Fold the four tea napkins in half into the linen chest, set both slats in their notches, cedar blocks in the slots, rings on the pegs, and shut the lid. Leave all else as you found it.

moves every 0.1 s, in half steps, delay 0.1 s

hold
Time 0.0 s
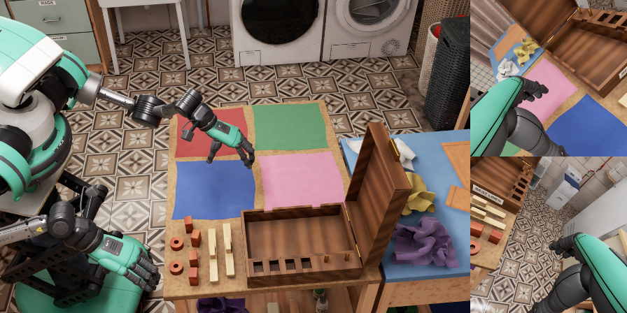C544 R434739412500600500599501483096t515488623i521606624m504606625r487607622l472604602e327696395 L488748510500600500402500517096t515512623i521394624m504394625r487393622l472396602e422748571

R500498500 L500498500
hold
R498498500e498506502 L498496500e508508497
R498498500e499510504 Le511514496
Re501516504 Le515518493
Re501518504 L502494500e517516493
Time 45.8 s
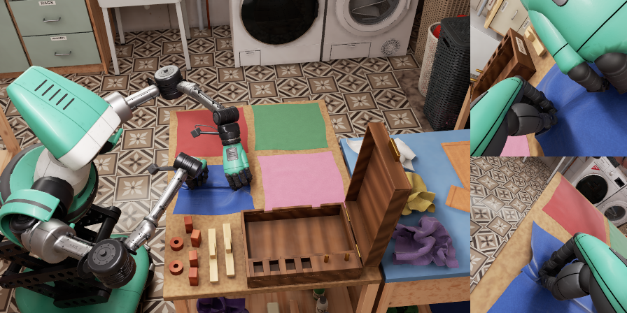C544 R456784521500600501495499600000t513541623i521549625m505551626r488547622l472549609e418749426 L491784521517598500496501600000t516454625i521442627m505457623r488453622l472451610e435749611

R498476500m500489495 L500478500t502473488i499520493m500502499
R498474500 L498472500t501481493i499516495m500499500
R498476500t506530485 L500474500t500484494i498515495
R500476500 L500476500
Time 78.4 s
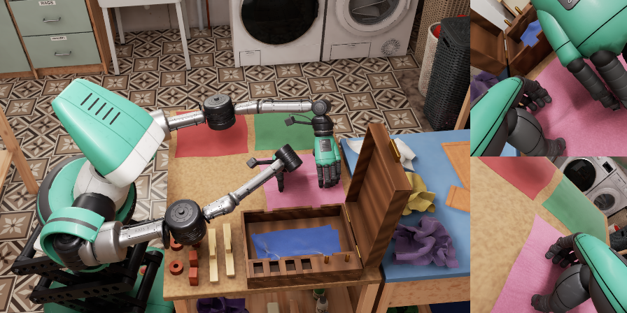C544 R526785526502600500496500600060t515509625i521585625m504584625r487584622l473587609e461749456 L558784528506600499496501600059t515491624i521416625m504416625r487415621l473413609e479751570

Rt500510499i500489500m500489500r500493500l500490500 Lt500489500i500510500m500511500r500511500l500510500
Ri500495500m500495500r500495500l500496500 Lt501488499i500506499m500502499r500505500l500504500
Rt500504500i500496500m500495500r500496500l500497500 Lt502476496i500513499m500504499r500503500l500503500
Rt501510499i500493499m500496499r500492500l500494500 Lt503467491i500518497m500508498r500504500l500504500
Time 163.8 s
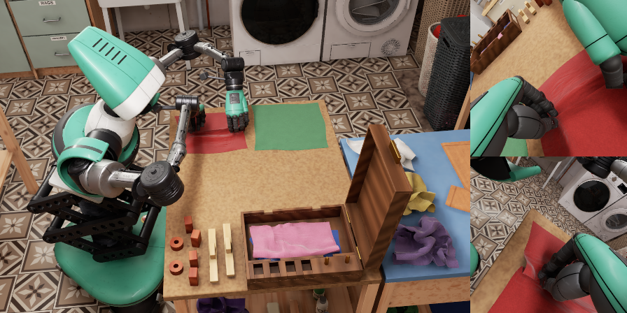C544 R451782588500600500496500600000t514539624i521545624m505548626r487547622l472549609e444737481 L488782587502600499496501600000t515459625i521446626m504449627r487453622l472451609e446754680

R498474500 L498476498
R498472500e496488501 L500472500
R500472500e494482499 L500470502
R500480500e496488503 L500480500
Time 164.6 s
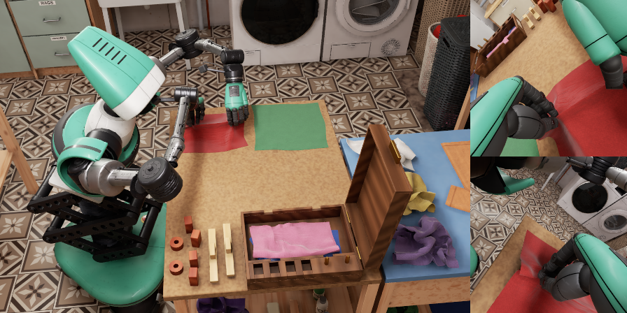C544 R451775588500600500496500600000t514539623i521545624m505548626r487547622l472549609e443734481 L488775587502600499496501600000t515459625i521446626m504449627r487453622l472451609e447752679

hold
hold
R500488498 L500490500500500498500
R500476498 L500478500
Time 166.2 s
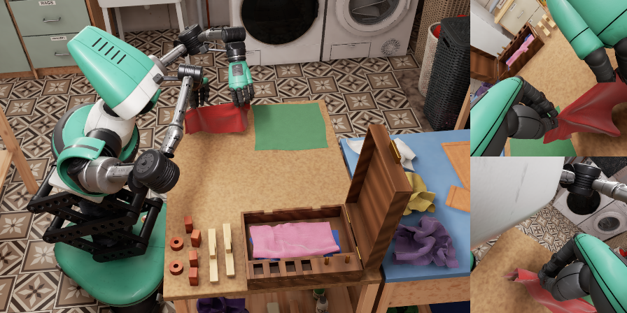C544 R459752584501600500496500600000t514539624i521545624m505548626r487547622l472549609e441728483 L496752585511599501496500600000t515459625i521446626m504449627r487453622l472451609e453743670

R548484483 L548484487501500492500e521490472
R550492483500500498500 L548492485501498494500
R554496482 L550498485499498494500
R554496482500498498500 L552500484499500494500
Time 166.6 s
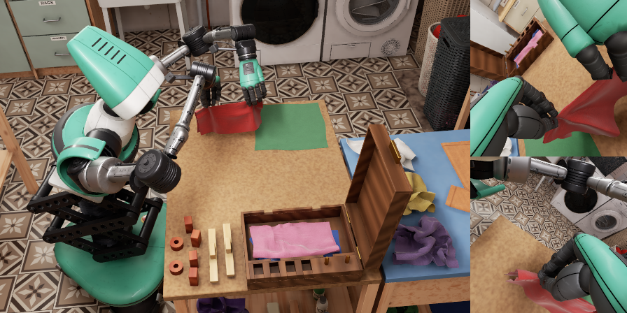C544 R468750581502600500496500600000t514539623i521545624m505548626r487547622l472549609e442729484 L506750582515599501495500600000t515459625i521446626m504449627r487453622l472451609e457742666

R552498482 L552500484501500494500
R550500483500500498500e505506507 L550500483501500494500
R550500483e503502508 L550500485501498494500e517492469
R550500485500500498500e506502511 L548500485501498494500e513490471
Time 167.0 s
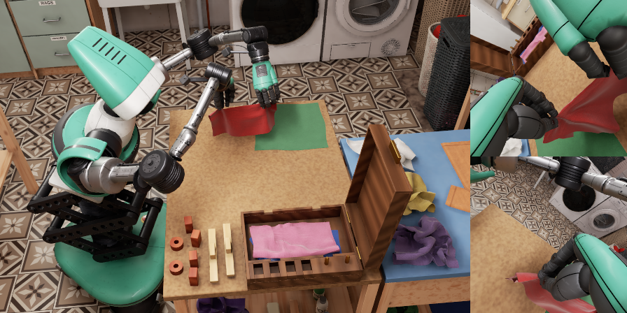C544 R480750577502600500495500600000t514539623i521545624m505548626r487547622l472549609e444731486 L517750579519598501496500600000t515459625i521446626m504449627r487453622l472451609e461741659

R548496485e506502513 L546496485499500494500e511490472
R546500485500498498500e509508515 L544500486499500494500
R546500485e509506515 L544500486501500494500
R544500486500500498500e507502515 L544500486501498494500
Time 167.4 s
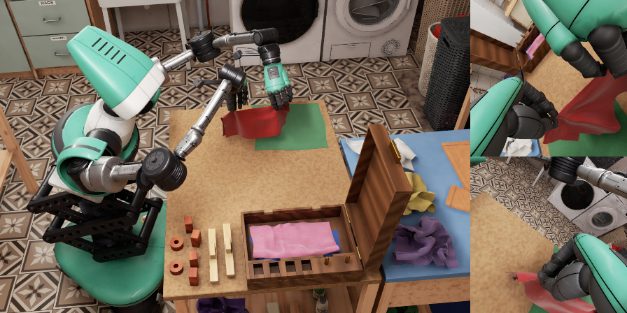C544 R491750573503600500494500600000t514539623i521545624m505548626r487547622l472549609e446733489 L528750575523597501495500600000t515459625i521446626m504449627r487453622l472451609e465739650

R540498487499500496500e504500513 L541498489
R538498487 L537498489499500496500
R537498489 L533498490499500496500
R533500490 L531500490501500496500
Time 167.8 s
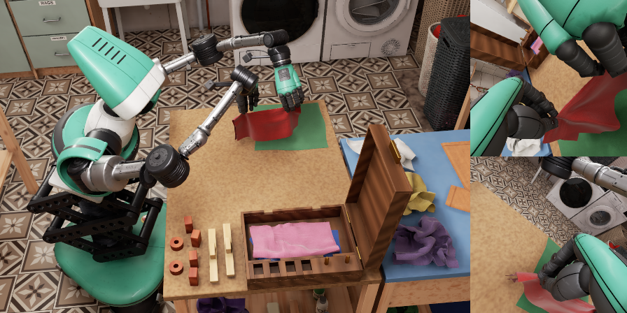C544 R499750571504600500494500600000t514539623i521545624m505548626r487547622l472549609e447733492 L536750573525597501495500600000t515459625i521446626m504449627r487453622l472451609e467738644

R529500491 L527500491501500496500
R523498492 L523498492499500496500
R513498496 L513498496
hold
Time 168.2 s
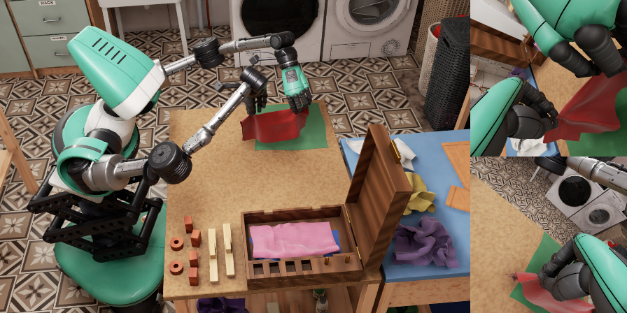C544 R505750569505600500494500600000t514539623i521545624m505548626r487547622l472549609e449733496 L542750571527596501494500600000t515459625i521446626m504449627r487453622l472451609e469738638

hold
hold
hold
hold
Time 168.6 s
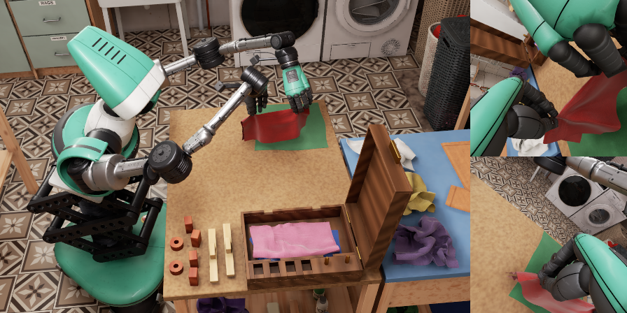C544 R505750569505600500494500600000t514539624i521545624m505548626r487547622l472549609e449733496 L542750571527596501494500600000t515459625i521446626m504449627r487453622l472451609e469738638

hold
L500496500
hold
hold
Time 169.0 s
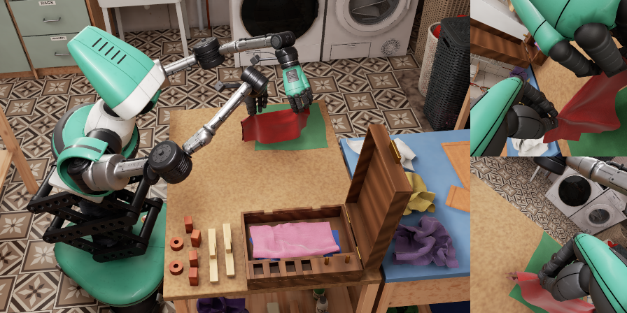C544 R505750569505600500494500600000t514539623i521545624m505548626r487547622l472549609e449733496 L542750571527596501494500600000t515459625i521446626m504449627r487453622l472451609e469738638

hold
hold
hold
hold
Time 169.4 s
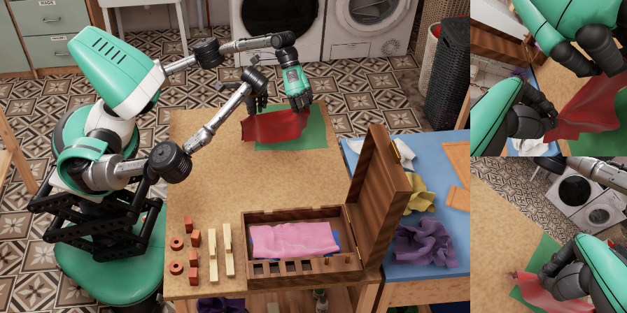C544 R505750569505600500494500600000t514539624i521545624m505548626r487547622l472549609e449733496 L542750571527596501494500600000t515459625i521446626m504449627r487453622l472451609e469738638

hold
hold
hold
hold
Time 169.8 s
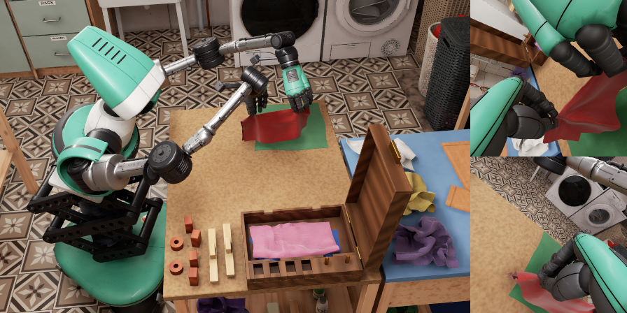C544 R505750569505600500494500600000t514539624i521545624m505548626r487547622l472549609e449733496 L542750571527596501494500600000t515459625i521446626m504449627r487453622l472451609e469738638

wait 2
B502494500
B505483500
B508471500
R500500490502500500500 L500500488502500500500 B511461499
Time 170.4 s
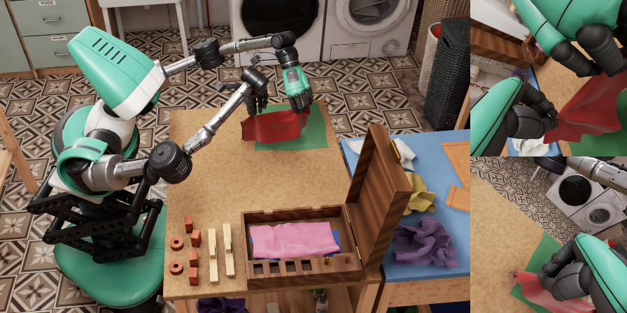C544 R505749567505600499494501600000t514539623i521545624m505548626r487547622l472549609e449733493 L542749569527596501494501600000t515459625i521446626m504449627r487453622l472451609e469737635

L499500492 B513451498
B515444499
B517439499
B518437499
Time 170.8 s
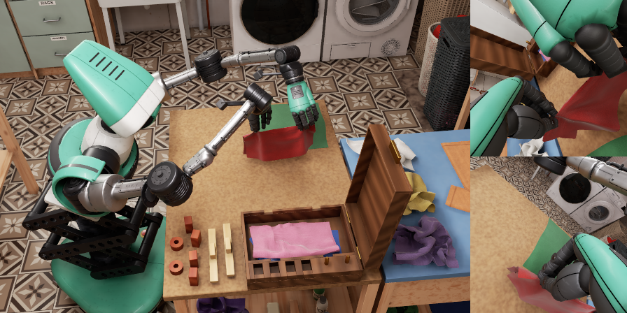C544 R507750545505600500495500600000t514539624i521545624m505548626r487547622l472549609e451733473 L544750547528596501495500600000t515459625i521446626m504449627r487453622l472451609e471738614

B518436499
B517438499
B516443499
B514451499
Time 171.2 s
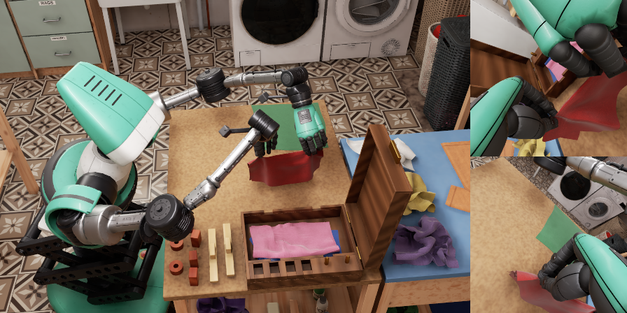C544 R510750517505600500495500600000t514539624i521545624m505548626r487547622l472549609e453733445 L547750519528596501495500600000t515459625i521446626m504449627r487453622l472451609e474738586

B511460499
B508471499
B505483500
hold
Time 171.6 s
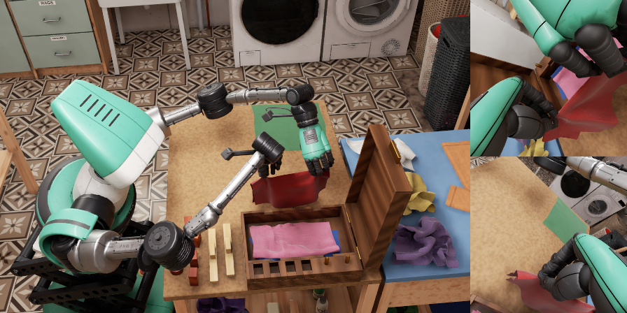C544 R512750498505600500495500600000t514539624i521545624m505548626r487547622l472549609e455733427 L549750500528596502495500600000t515459625i521446626m504449627r487453622l472451609e476738568

hold
hold
hold
hold
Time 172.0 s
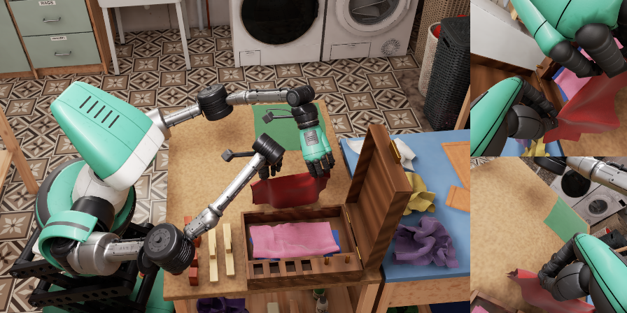C544 R512750498505600500495500600000t514539624i521545624m505548626r487547622l472549609e455733425 L549750500528596501495500600000t515459625i521446626m504449627r487453622l472451609e476738566

hold
hold
hold
hold
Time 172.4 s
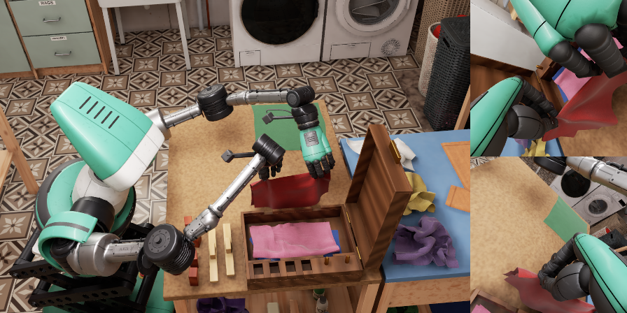C544 R512750497505600500495500600000t514539624i521545624m505548626r487547622l472549609e455733425 L549750499528596501495500600000t515459625i521446626m504449627r487453622l472451609e476738566

hold
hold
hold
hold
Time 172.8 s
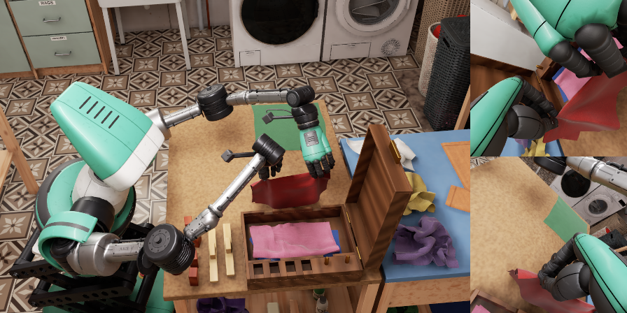C544 R512750497505600500495500600000t514539624i521545624m505548626r487547622l472549609e455733425 L549750499528596501495500600000t515459625i521446626m504449627r487453622l472451609e476738566

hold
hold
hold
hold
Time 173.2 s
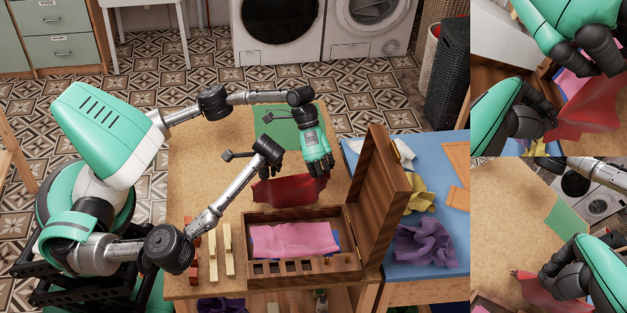C544 R512750497505600500495500600000t514539624i521545624m505548626r487547622l472549609e455733425 L549750499528596501495500600000t515459625i521446626m504449627r487453622l472451609e476738566

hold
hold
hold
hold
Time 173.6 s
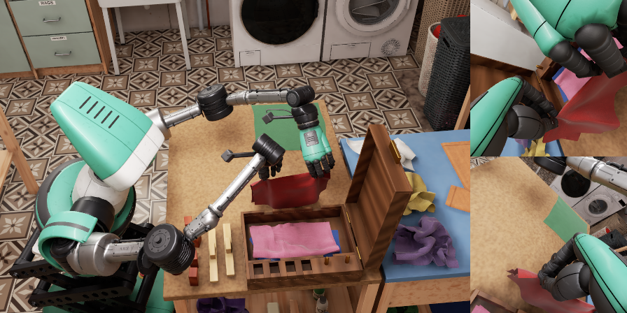C544 R512750497505600500495500600000t514539624i521545624m505548626r487547622l472549609e455733425 L549750499528596501495500600000t515459625i521446626m504449627r487453622l472451609e476738566

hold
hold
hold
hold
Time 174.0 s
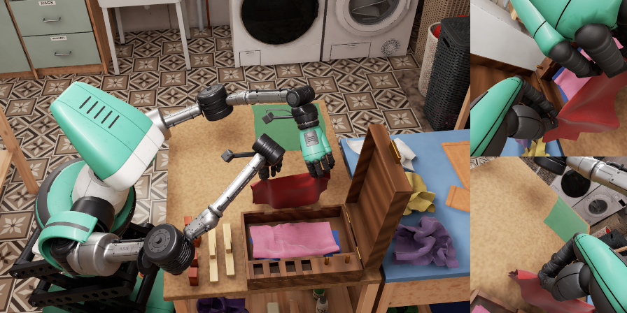C544 R512750497505600500495500600000t514539624i521545624m505548626r487547622l472549609e455733425 L549750499528596501495500600000t515459625i521446626m504449627r487453622l472451609e476738566

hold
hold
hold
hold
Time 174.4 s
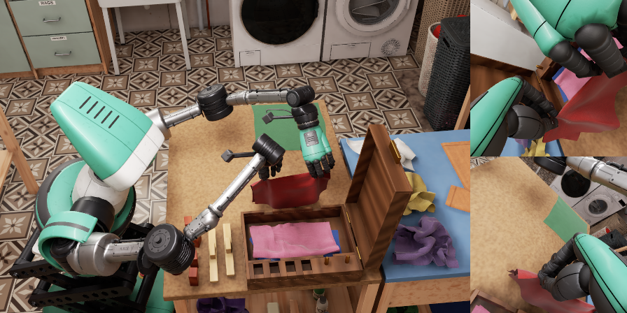C544 R512750497505600500495500600000t514539624i521545624m505548626r487547622l472549609e455733425 L549750499528596501495500600000t515459625i521446626m504449627r487453622l472451609e476738566

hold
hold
R501502494500500502500 L501502494
R504504489501500504500 L502504489500500498500
R505504485499498506500 L503506485
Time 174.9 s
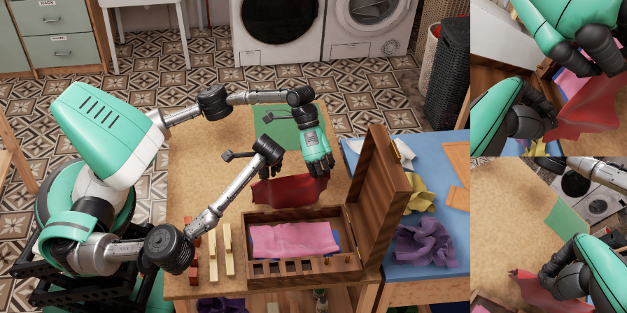C544 R512750497504600500495500600000t514539624i521545624m505548626r487547622l472549609e455734425 L549750498528596501495500600000t515459625i521446626m504449627r487453622l472451609e477738566

R505504483499498506500 L505504483500498498500
R505506481499500506500 L505506481499498496500
R506506479499500508500 L505506481
R506508479499498508500 L504508479
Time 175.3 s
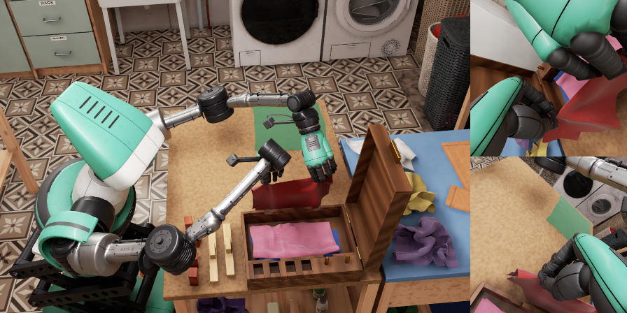C544 R513751493499600500494500600000t514539623i521545624m505548626r487547622l472549609e456735426 L550752495530595501494501600000t515459625i521446626m504449627r487453622l472451609e477738564

R506508479499498506500 L506510479500498498500
R504512477497500505500 L504512479499498496500
R502514477 L500514478498500498500
R500516478496500501500 L500514478496502499500
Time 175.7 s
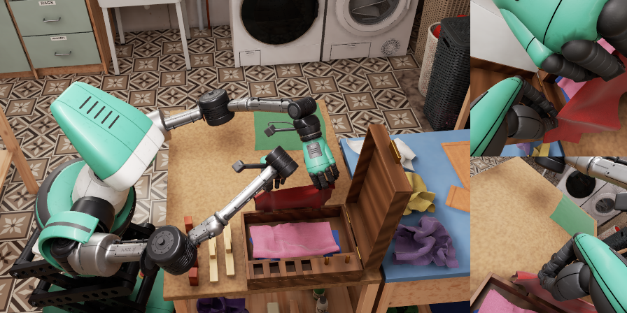C544 R514754488495600499494501600000t514539623i521545624m505548626r487547622l472549609e456737425 L551754490531595501493501600000t515459625i521446626m504449627r487453622l472451609e478740561

R500516476496500499500 L500516478496502499500
R500516476496500499500 L500516476496502499500
R500516476496500499500 L500516476496502501500
R500516476496498501500 L501516473496502499500
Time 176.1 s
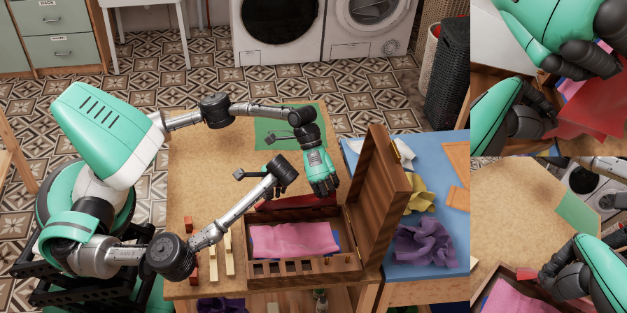C544 R515757484495600496494503600000t514539623i521545624m505548626r487547622l472549609e456738422 L551757486531595498495504600000t515459625i521446626m504449627r487453622l472451609e479741560

R499518474496498501500 L501518473496502499500
R501518473494500499500e495498485 L500520476496500499500
R502520475 L500520478496500499500
R500520478496500499500 L500520478496502501500
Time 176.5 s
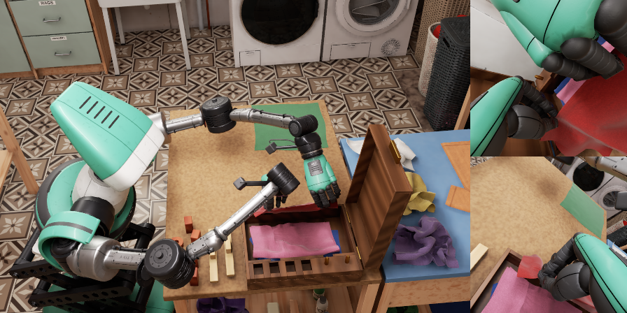C544 R515761477496600492493507599000t514539623i521545624m505548626r487547622l472549609e455739417 L552762479532595495496507600000t515459625i521446626m504449627r487453622l472451609e479744558

R500524478496500501500 L502522477496502501500
R502522475494500501500 L502524477496502499500e503508493
R500522478 L500522478496502499500
R498522480496500499500 L498522478496502499500
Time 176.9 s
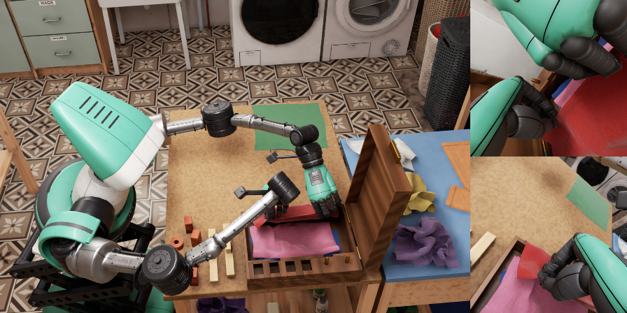C544 R515766472495599489493510599000t514539623i521545624m505548626r487547622l472549609e454741414 L552767475532595492497510599000t515459625i521446626m504449627r487453622l472451609e480747556

R500522478496500499500 L500522478494500499500
R502522477496500499500 L500522478
R500520478496500501500 L500520480496502501500
R500518478494500501500 L500520478496502501500
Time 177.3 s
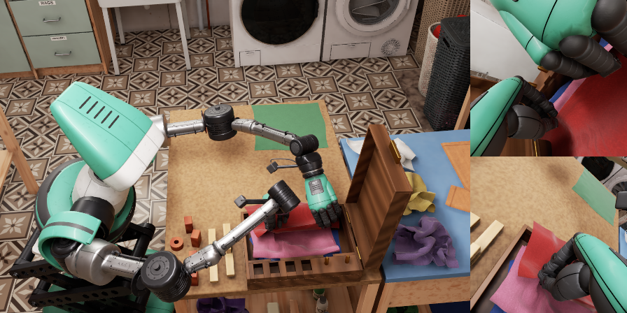C544 R515771468496599486493513599000t514539623i521545624m505548626r487547622l472549609e453743411 L552771470532594489497513599000t515459625i521446626m504449627r487453622l472451609e481750554

R500518476494500499500 L500516478494502499500
R500516476496500499500 L500514478
R500514478496500499500 L500514478496502499500
R500512480496500501500 L500512478496502499500
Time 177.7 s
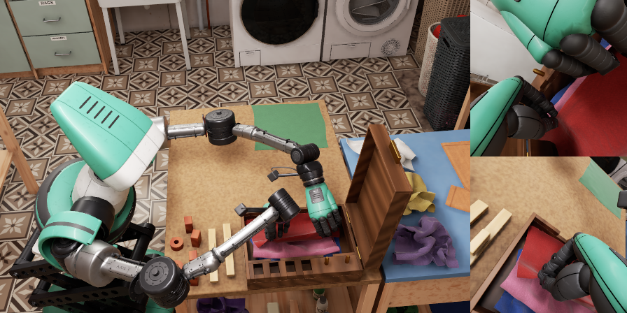C544 R515775463496599483493516598000t514539623i521545624m505548626r487547622l472549609e452744409 L552775466531594485499516599000t515459625i521446626m504449627r487453622l472451609e481752552

R500512480496498501500 L500512480
R500510480496500499500e494496491 L500510480496500501500
R500508480 L500508480
R500506480498500500500 L501506482498500498500
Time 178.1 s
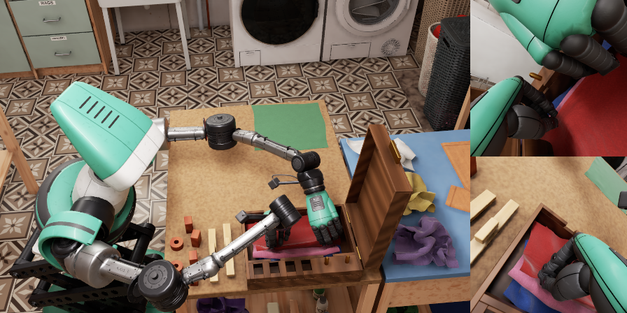C544 R516778458496598480493520598000t514539623i521545624m505548626r487547622l472549609e451745407 L553778460531593482499519598000t515459625i521446626m504449627r487453622l472451609e481754548

R501506482 L501506482
R501504484 L501506484
R499504486498500498500 L499504486
hold
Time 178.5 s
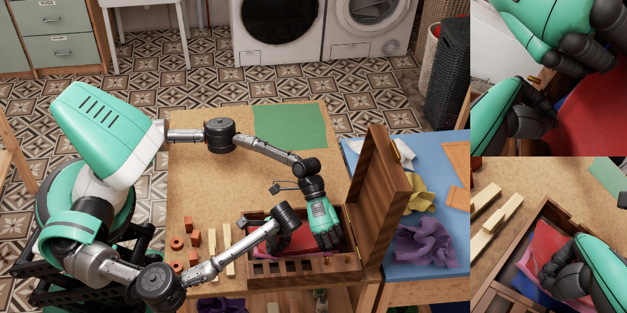C544 R516779454496598479492520598000t514539623i521545624m505548626r487547622l472549609e450745406 L553779456532593482500519598000t515459625i521446626m504449627r487453622l472451609e481754545

R500500498500500500500 L500500498
L500500500498502500500
L500500500
L500500500500500500500
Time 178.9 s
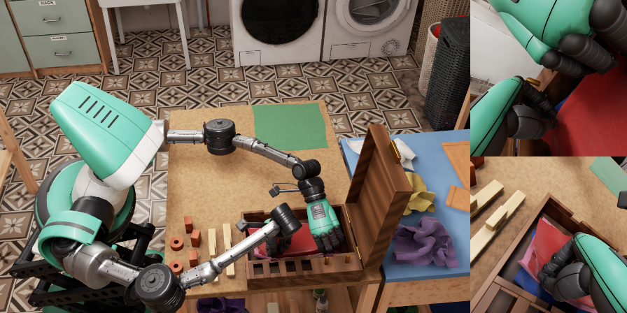C544 R516779453496598479492521598000t514539623i521545624m505548626r487547622l472549609e450746406 L553779456532593481500520598000t515459625i521446626m504449627r487453622l472451609e481755544

hold
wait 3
Rt503515495i499493497m500495497 Lt502482493i499510496r500499500
Rt502507497i500504501m499502498r500507500l499506501 Lt501491496i499503498m500500498r500493500l499494501
Rt502494500i500516503m499509499r500513501l499516501 Lt500506499i500493499m499489500r499483502l498485501
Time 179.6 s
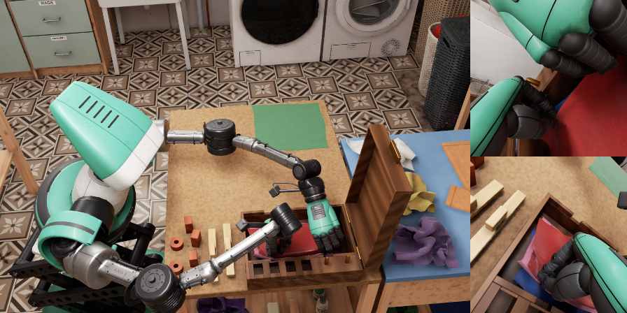C544 R516779453496598479492521598000t514539624i522545624m505548626r487547622l472549609e450746406 L553779456532593481500520598000t515459625i521446626m504449627r487453622l472451609e481754544

Rt501487501i500520502m499521502r500518500l500518500 Lt500514500i500488500m500487500r500483500l499483500
Rt502487501m500516500r500514500l501512499 Lt500517500i500487500m500488499r501490499l501487499
Ri499511499r500508499l501506499 Lt500511500i500492500m500492499r501494499l502494499
Rt500497500i499505499m500502499l501503500 Lt500504500m500491500l501497499
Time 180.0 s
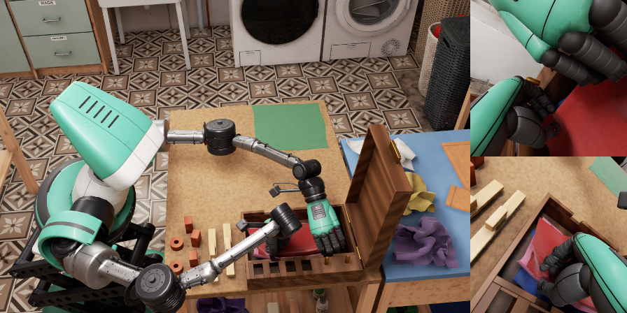C544 R516779454496598479492521598022t515528624i522564626m504566626r487566622l472567609e450746406 L553779456532593481500520598021t515472624i521434625m504439624r487435622l472432610e481755545

Rm500501500l500502500 Lm500491501
Lm500490501
Li500501500m499490502
Lm499490503
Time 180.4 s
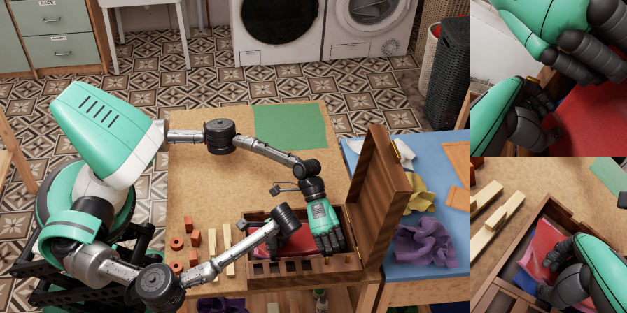C544 R516779454496598479492521598026t515526624i521567626m504567625r487567622l472570609e450745406 L553779457532593481500520598025t515474625i521433625m505436624r488433622l472431609e481755545

L499496496m499489503
R500498500 L499494496
R498496502 L499492496m499489502
R498494502 L499490496
R498492502 L500488498m498489503
